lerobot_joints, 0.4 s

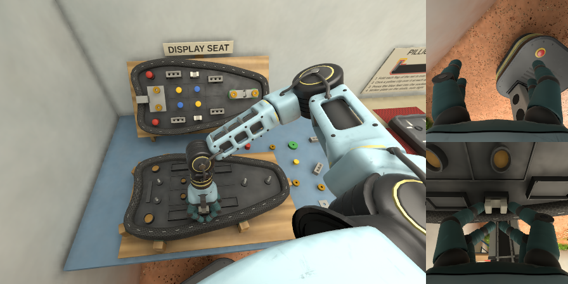R joints 90 41 -119 121 -84 61 6, 286 -98 892, -31 13 -94, -38 -92 0, 36, tips 18 -26 130, 19 25 130, -19 10 127, -19 -10 127. L joints -21 28 -41 51 -162 18 -30, 64 319 485, 0 0 -100, 48 -88 0, 112, tips 19 66 131, 19 -66 131, -19 -66 131, -19 66 131. Torso joints 757. Base. Head -29 50. Camera 119 -36 1453, 56 -31 -77, -48 -88 0
{"right_j1.pos": 90.5, "right_j2.pos": 40.6, "right_j3.pos": -119.2, "right_j4.pos": 120.6, "right_j5.pos": -83.7, "right_j6.pos": 61.2, "right_j7.pos": 5.9, "right_grip.pos": 32, "right_thumb_x.pos": 18.4, "right_thumb_y.pos": -26.4, "right_thumb_z.pos": 129.7, "right_index_x.pos": 18.6, "right_index_y.pos": 25.4, "right_index_z.pos": 130.1, "right_middle_x.pos": -18.6, "right_middle_y.pos": 10.2, "right_middle_z.pos": 126.8, "right_ring_x.pos": -18.6, "right_ring_y.pos": -10.3, "right_ring_z.pos": 126.6, "left_j1.pos": -20.7, "left_j2.pos": 27.6, "left_j3.pos": -41.4, "left_j4.pos": 50.7, "left_j5.pos": -162.4, "left_j6.pos": 17.9, "left_j7.pos": -30.1, "left_grip.pos": 100, "left_thumb_x.pos": 18.6, "left_thumb_y.pos": 66.1, "left_thumb_z.pos": 131.0, "left_index_x.pos": 18.6, "left_index_y.pos": -66.1, "left_index_z.pos": 131.1, "left_middle_x.pos": -18.6, "left_middle_y.pos": -66.1, "left_middle_z.pos": 131.1, "left_ring_x.pos": -18.6, "left_ring_y.pos": 66.1, "left_ring_z.pos": 131.0, "t1.pos": 757.0, "forward.pos": 0.0, "left.pos": 0.0, "turn_left.pos": 0.0, "pan.pos": -28.7, "tilt.pos": 50.0}

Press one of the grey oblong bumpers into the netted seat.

{"right_j1.pos": 90.8, "right_j2.pos": 40.8, "right_j3.pos": -118.8, "right_j4.pos": 120.8, "right_j5.pos": -83.2, "right_j6.pos": 61.6, "right_j7.pos": 5.8, "right_grip.pos": 37, "right_thumb_x.pos": 18.5, "right_thumb_y.pos": -28.9, "right_thumb_z.pos": 131.0, "right_index_x.pos": 18.6, "right_index_y.pos": 28.4, "right_index_z.pos": 131.1, "right_middle_x.pos": -18.6, "right_middle_y.pos": 27.8, "right_middle_z.pos": 130.6, "right_ring_x.pos": -18.6, "right_ring_y.pos": -27.8, "right_ring_z.pos": 130.4, "left_j1.pos": -20.5, "left_j2.pos": 27.5, "left_j3.pos": -41.5, "left_j4.pos": 50.4, "left_j5.pos": -162.3, "left_j6.pos": 17.8, "left_j7.pos": -30.2, "left_grip.pos": 100, "left_thumb_x.pos": 18.6, "left_thumb_y.pos": 66.1, "left_thumb_z.pos": 131.0, "left_index_x.pos": 18.6, "left_index_y.pos": -66.1, "left_index_z.pos": 131.1, "left_middle_x.pos": -18.6, "left_middle_y.pos": -66.1, "left_middle_z.pos": 131.1, "left_ring_x.pos": -18.6, "left_ring_y.pos": 66.1, "left_ring_z.pos": 131.0, "t1.pos": 757.5, "forward.pos": 0.0, "left.pos": -0.1, "turn_left.pos": 0.0, "pan.pos": -28.7, "tilt.pos": 50.0}
